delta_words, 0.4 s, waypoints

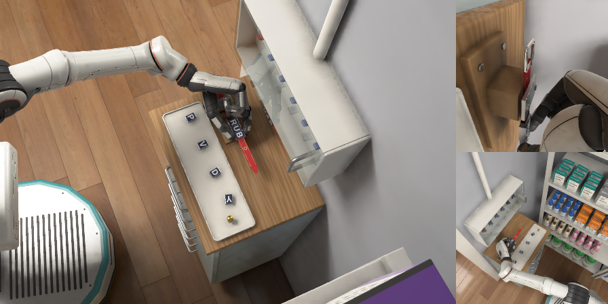R 78 1301 534, 35 50 -79, 92 -3 39, 10, tips 20 46 176, 22 89 178, 9 64 89, -14 61 80, -31 59 72. Base. Camera 1361, 4 94 34, 100 -4 0

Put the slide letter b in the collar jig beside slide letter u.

R away 1 tipaway 0 open 3t500497500i500502500m500500500r500500501l501500500 B500500500
